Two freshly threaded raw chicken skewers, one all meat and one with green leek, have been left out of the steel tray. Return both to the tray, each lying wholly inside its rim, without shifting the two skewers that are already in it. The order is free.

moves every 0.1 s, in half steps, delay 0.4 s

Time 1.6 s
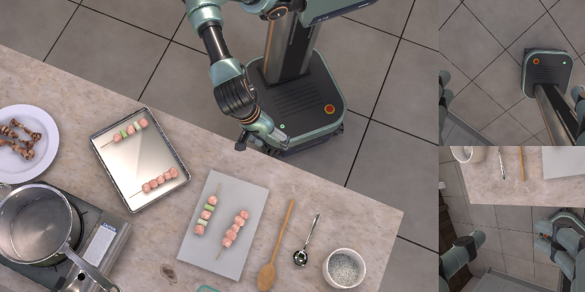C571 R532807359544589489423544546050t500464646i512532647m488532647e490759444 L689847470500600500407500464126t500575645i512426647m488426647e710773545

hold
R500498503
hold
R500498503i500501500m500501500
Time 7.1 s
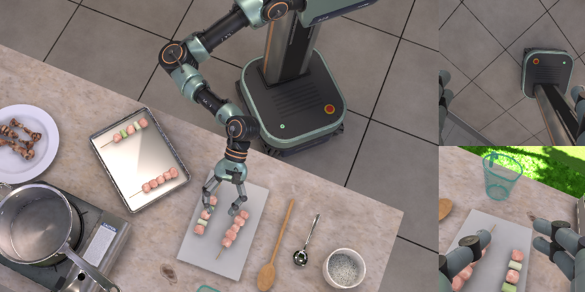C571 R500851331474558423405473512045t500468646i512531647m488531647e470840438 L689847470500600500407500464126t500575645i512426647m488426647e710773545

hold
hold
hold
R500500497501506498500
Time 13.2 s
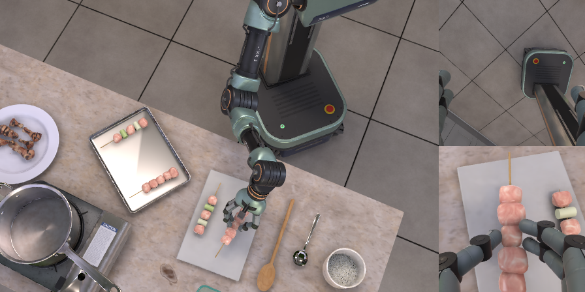C571 R511879325465584459415490552019t500481645i512516646m488519646e514864418 L689844470500600500407500464126t500575645i512426647m488426647e710771546

Re502478507 L499470504e500468497
Re504476508 L499466504e500466497
R500500503e504476508 L500464503e500464497
Re504474508 L500464503e500462497
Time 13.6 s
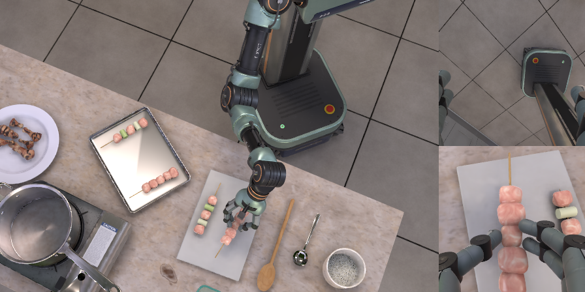C571 R511879325465584459415490552019t500481645i512515646m488519646e514861420 L689840470500600500407500464126t500575645i512426647m488426647e710766546

Re504472508 L500462503e500460497
Re504468508 L499458502e498456499
Re505468509 L498456503e498454499
Re507468508 L499456504e498454499
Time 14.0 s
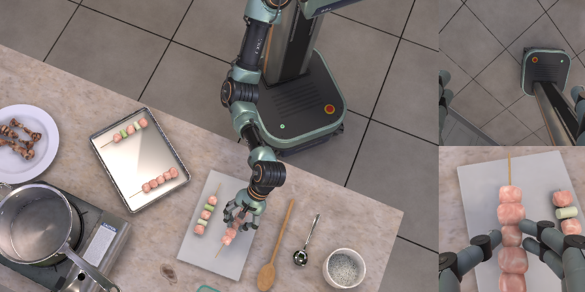C571 R511879325465584459415490552019t500481645i512515646m488519646e514856422 L689832470500600500407500464126t500575645i512426647m488426647e710759546

Re508468506 L500454503e497452498
Re508464506 L500452503e496450499
Re508464506 L500452503e496450499
Re508466506 L500452503e496450499
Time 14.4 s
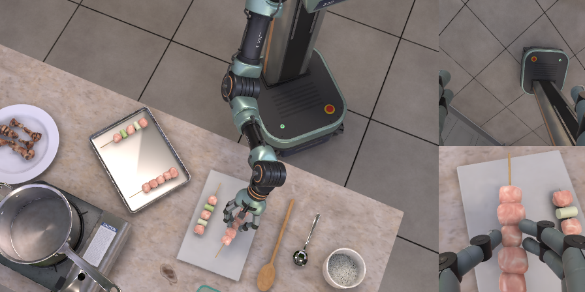C571 R511879325465584459415490552019t500481645i512515646m488519646e515850424 L689824470500600500407500464126t500575645i512426647m488426647e710750546

Re509464505 L500450503e493446499
Re510464503 L498450503e493448499
Re510462503 L498452503e496450499
Re510462503 L500454503e497452498
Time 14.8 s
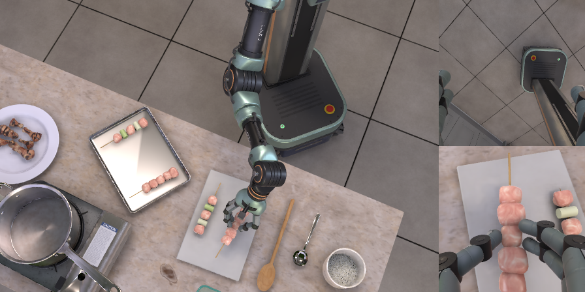C571 R511880325465584459415490552019t500481645i512515646m488519646e516842426 L689814470500600500407500464126t500575645i512426647m488426647e709739546

Re510460500 L500456503e500454497
Re512460501 L500456503e500454497
Re511458499 L500454503e498454499
Re512458497 L500452503e498452499
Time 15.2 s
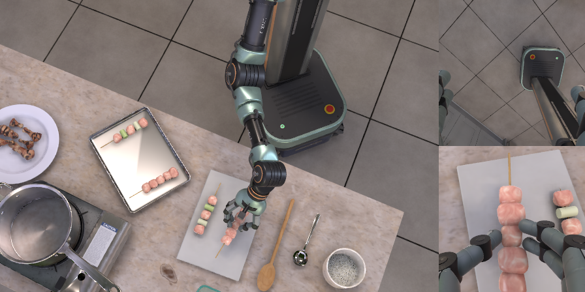C571 R511880325465584459415490552019t500481645i512515646m488519646e518835427 L689804470500600500407500464126t500575645i512426647m488426647e708729546

Re512456497 L499454504e498454499
Re514456496 L499456504e500454497
Re515456494 L498460503e502458497
Re515452491 L499460502e504460498
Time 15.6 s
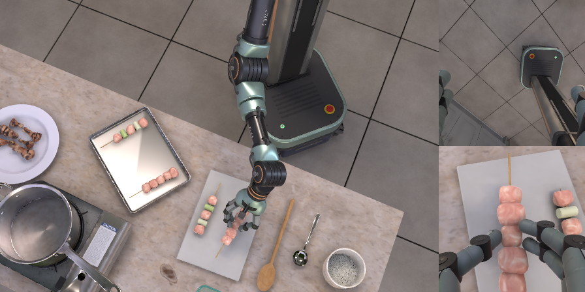C571 R511880325465584459415490552019t500481645i512515646m488519646e520826428 L689795470500600500407500464126t500575645i512426647m488426647e708720546

Re516452490 L500462503e507462498
Re516452490 L499464504e507466498
R500496503e514456488 L499466504e502466497
Re511462489 L499468504e500466497
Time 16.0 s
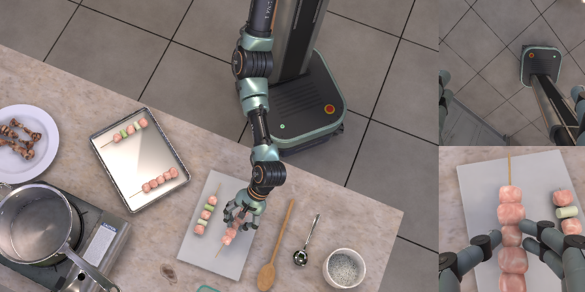C571 R511880325465584459415490552019t500481645i512515646m488519646e523817427 L689786470500600500407500464126t500575645i512426647m488426647e709711546

Re511466489 L499472504e497470498
Re510466487 L499472504e497470498
R499496502e510470487 L500476503e498474499
Re509474489 L500480503e498478499
